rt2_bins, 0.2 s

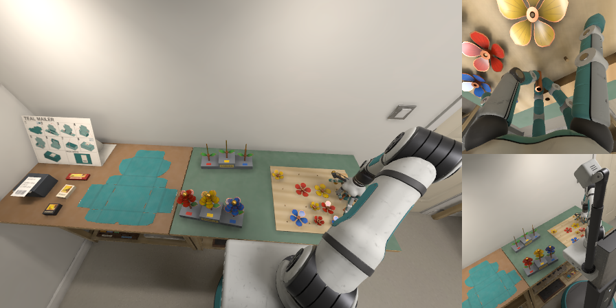R 478 -378 44, 0 0 -100, 5 -100 0, 8, tips 0 -12 146, 99 -32 140, 7 10 147, -7 9 146, -102 -33 139. Base. Camera 20 189 895, 64 4 -76, 7 -100 0

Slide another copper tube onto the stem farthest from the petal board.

0 129 130 144 128 128 128 255 128 128 128 128 128 128 128 128 128 128 128 128 128 128 128 128 128 128
